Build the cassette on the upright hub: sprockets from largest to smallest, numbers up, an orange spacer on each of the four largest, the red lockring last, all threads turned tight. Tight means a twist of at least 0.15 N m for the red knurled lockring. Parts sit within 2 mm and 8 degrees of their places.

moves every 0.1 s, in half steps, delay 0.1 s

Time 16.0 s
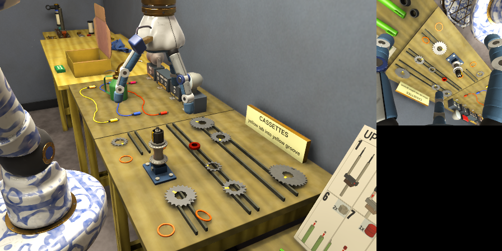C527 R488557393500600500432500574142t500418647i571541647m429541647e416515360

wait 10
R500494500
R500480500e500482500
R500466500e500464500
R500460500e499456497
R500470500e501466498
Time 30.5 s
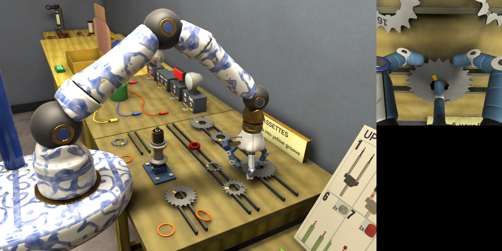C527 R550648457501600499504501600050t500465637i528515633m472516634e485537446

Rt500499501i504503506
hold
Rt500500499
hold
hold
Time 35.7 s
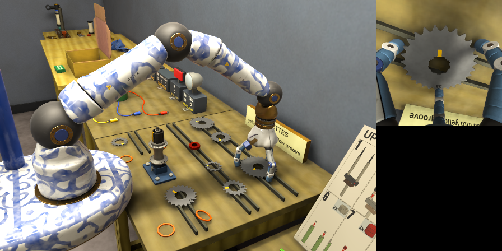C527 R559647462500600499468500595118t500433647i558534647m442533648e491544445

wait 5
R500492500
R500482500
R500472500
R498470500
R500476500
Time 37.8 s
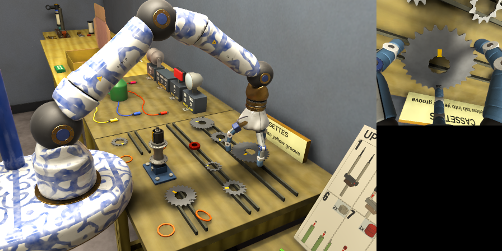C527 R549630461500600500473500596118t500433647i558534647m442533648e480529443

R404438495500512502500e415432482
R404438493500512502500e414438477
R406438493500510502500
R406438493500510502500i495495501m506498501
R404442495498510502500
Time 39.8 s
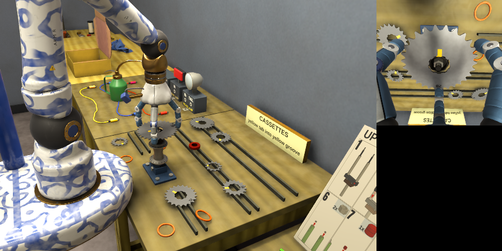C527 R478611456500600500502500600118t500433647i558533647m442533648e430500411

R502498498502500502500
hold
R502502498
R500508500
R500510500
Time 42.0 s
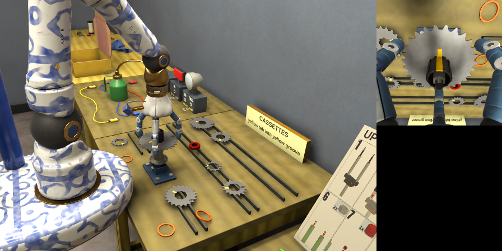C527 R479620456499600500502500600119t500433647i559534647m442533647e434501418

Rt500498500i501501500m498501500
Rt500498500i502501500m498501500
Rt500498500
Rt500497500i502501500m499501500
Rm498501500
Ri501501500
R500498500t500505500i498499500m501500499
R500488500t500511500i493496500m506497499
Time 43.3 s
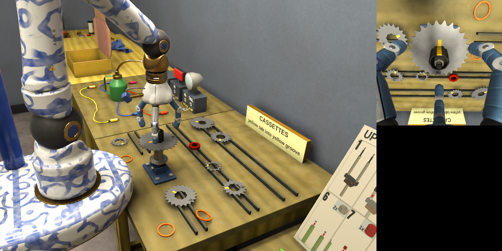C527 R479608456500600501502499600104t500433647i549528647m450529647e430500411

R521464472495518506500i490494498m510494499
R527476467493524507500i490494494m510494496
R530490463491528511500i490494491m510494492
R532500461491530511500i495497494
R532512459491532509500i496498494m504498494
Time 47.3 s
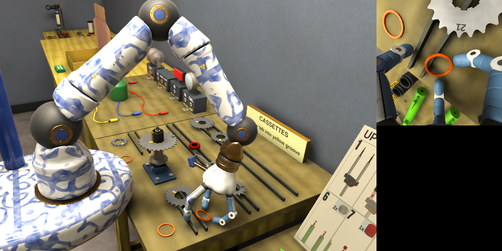C527 R513649406467593482582538544059t500446647i525515633m475514633e484530437

Rt500511499i491495495m509495495
Rt500486500i507504505m493504505
Rt500490500i503502504m497502504
Ri501500503m500501503
Rt500501500i497499500m503499500
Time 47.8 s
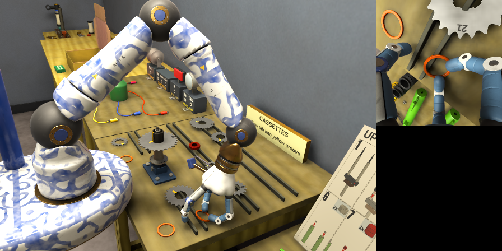C527 R513649406467593482582537544048t500443647i517510630m483510630e484530437

Rt500503500i497498499m503498499
Rt500503500m502498499
hold
Ri499500500m501500500
hold
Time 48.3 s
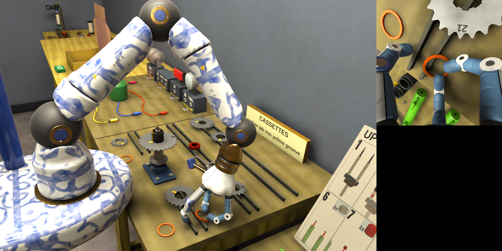C527 R513650406467593482582537544040t500446647i513508629m487508629e484530436

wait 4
Rt500479500i500500504m500500504
Rt500480500
Rt500483499i499499503m501499503
Ri498499502m502499502
Rt500497499i497498501m503498501
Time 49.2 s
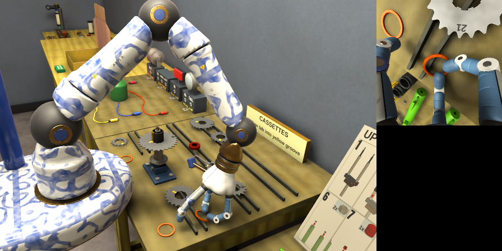C527 R513649406467593482582537544052t500426647i512507631m488507631e484530436

Ri497498501m503498501
Rt500501500i497498501m503498501
Rt500502500i497498501m503498501
Ri497498501m504498501
Ri496498501m504498501
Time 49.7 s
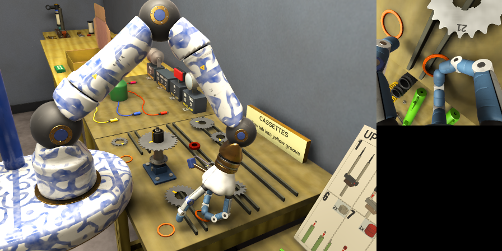C527 R513649406467593482582537544043t500426646i507504632m493503632e484530436

hold
Rt500499500
Rm503500499
Rt500498501i496499497m505499497
Rt500502503i493497495m507497495
Rt500506503i491496493m510496493
hold
Rm509498494
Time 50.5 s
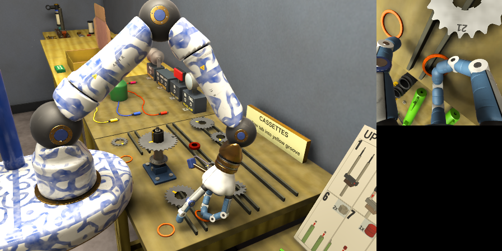C527 R513649406467593482582537544039t500429649i506500632m495500633e484530436

Rt500493497i499502500m501503500
Ri499502501
Rm500503500
Rt500499499
hold
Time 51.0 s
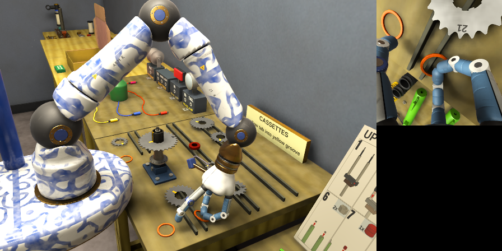C527 R513649406467593482582537544044t500423647i506501633m493501633e484530436

hold
Rt500498501i499500498m502500498
Rt500501502i496499496m505499496
Rt500506503i493497494m507497494
hold
Ri494498496
Ri495499496m506499496
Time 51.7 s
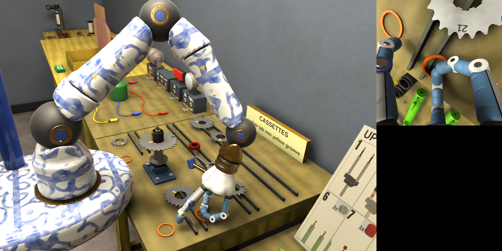C527 R513650406467593482582537544039t500429649i505500631m494499631e484530436

hold
Rm505499496
Ri496499497
hold
hold
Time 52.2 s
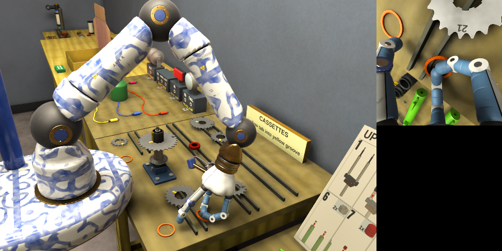C527 R513650406467593482582537544039t500429650i506499630m494499630e484530436

Rm504500497
Ri497500497
hold
R502494500
R506484503m503500498
R508476505
R508474505i497500498
R508478503
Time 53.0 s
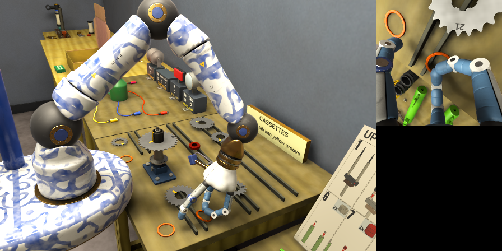C527 R514646406467593482582537544039t500429650i506499629m494499629e483529436

hold
R502496500i498500498m502500498
hold
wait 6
R500496502t500491497i520512506m480513506
R502494502t500497497i529517505m471518505
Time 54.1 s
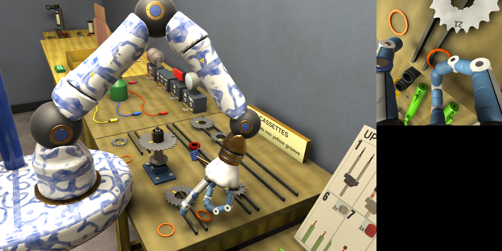C527 R515644407467593482582537544040t500429650i506499628m494499629e482527436

R504492502t500503498i525515504m475516504
R504492500t500506499i512509501m488509500
Rt500505500m497503500
R500498500t500504499i499501500m501501500
Rt500508499
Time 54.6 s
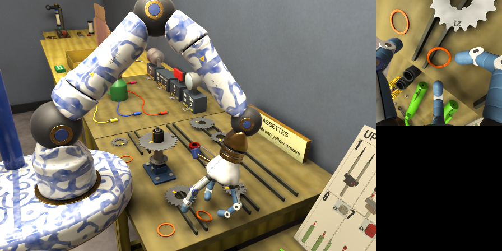C527 R515642407467593482582537544078t500431647i532516634m468516634e481527436

Rt500512499i498500500m502500500
Rt500516500
Rt500516500
Rt500513499i499500500m501500500
Rt500512495i499500500m501500500
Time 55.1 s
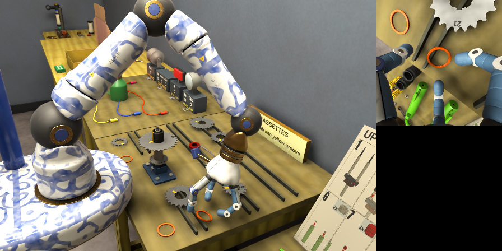C527 R515642407467593482582537544064t500449647i530517634m470516634e481527436

Rt500511491
Rt500510489i499500500m501500500
Rt500510495i492496497m508496497
Rt500500501i499500500m501500500
R498502500t500500498
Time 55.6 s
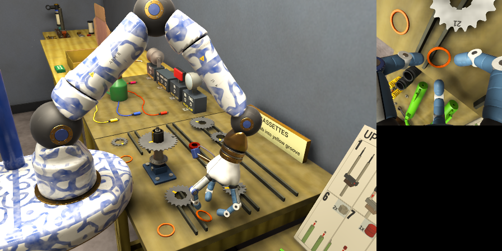C527 R515642407467593482582537544049t500467636i528516633m472516633e481527436

R496510498e503506508
R494518495
R493524493
R491526491
R492524495
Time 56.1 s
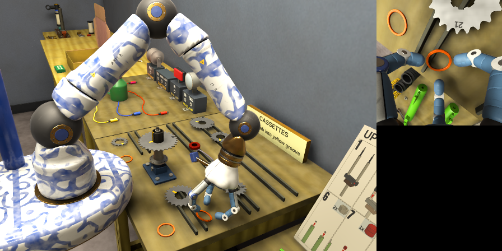C527 R514646406467593482582538544050t500467634i528516634m472516634e483529437

R494518497
R496510498
hold
hold
Rt500504499i497498500m503499500
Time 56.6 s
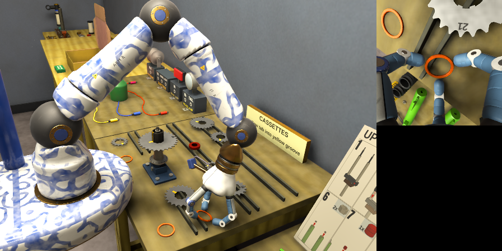C527 R513649405467593482582537544049t500467634i528516633m472516633e484530437

Rt500505499i496498499m504498499
hold
R500500500i495497500m505497500
Rt500496501
Rt500503500i499500500m501500500
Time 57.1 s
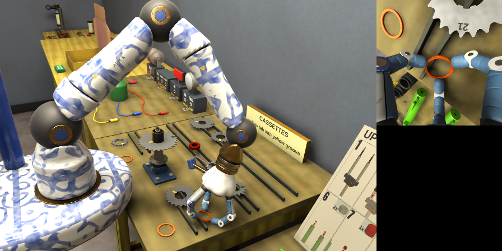C527 R513650405467593482582537544040t500471633i524514633m476514633e484530437

Rt500507498i498499498m502499498
Ri496498497m504498497
R500498500i495497497m505497497
R504488502
R508478505m504498498
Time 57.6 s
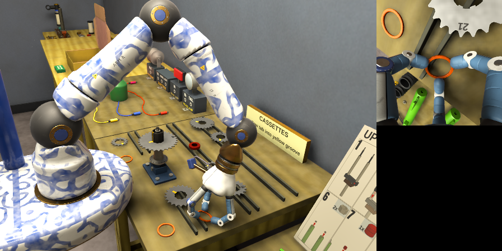C527 R513649405467593482582537544037t500473633i523513632m477513632e484530437

R510474505m505497498
R508476505i495498498
R504484502
R502494500m506498497
hold
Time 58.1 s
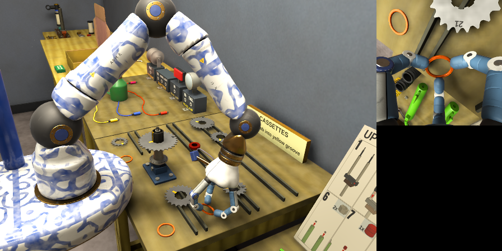C527 R515644406467593482582537544037t500474633i523514632m477513632e482528437

hold
R502488504
R501472512500498498500
R487452527503498494500
R472436541505498492500
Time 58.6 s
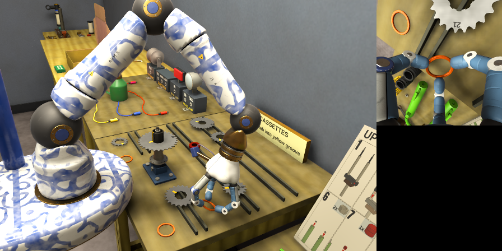C527 R515640408468593482582536544037t500474633i523514632m477514632e480526437

R457422552507498491500
R452418558507496491500t500504498i494498497m507498497
R450416559507496491500t500505498i493498497m508497496
R450418561507496491500i492497497
R445420565507496491500m509497496
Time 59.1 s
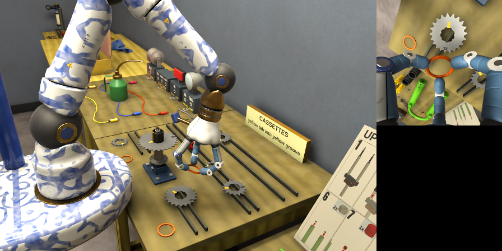C527 R504620422478597487584526549037t500475632i523514632m477514632e457509432

R443428569509496489500i492497496
R438442576509496487500
R436458582509496487500
R433478588510494485500
R435494586512494485500
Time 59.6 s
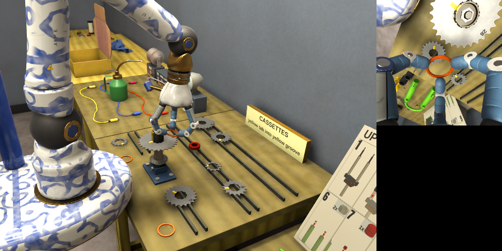C527 R489605442491599494584511553037t500475632i523515633m477515633e435500414

R447514571509496487500
R463530553507498491500
R479536530505498494500
R491530511
R498518502t500503498i493498496m507496496
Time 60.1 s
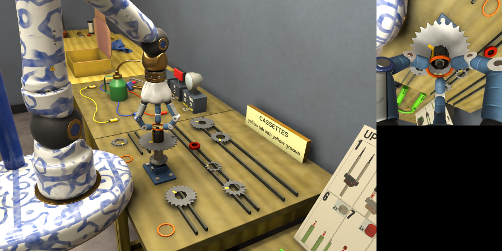C527 R478610456501600499582500557037t500475632i523515633m477515633e430500410

Rt500502499i494498497m506497497
hold
hold
R500498500505500494500
R498498500507500489500
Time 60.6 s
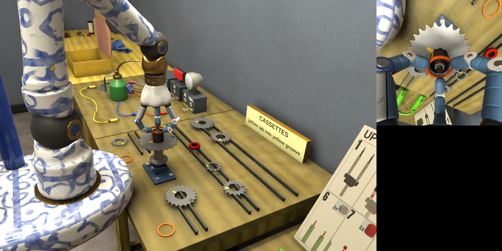C527 R478612456501600500582499557037t500475632i523515632m477515633e431500411

R498496498507502487500
R498498498507502487500
hold
R500498500502500496500
hold
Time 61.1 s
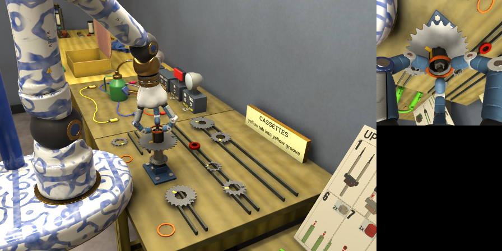C527 R478611456510599505582488556037t500475632i523515632m477515633e428500405

R500500500
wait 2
R500502498498498502500
R500506498
R500510500
R498514500
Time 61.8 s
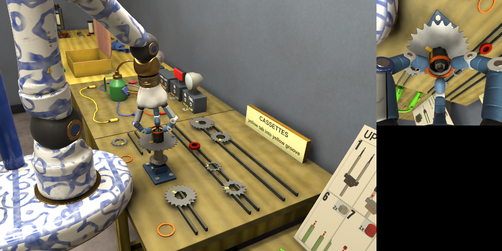C527 R478612456510599505582489556037t500474632i523515633m477515633e428500405

R498520500
R500524500
R500528500t500503499i494497497m507496496
R500526500i495497498m507497497
R498522498
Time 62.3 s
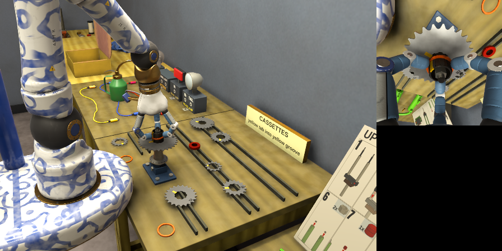C527 R478617456510599505582489556037t500475633i522515632m477515632e430500410

R498512498
R500504500i494497497m507496496
Ri493496496
Rt500504499m508495496
Rt500504498m509495495
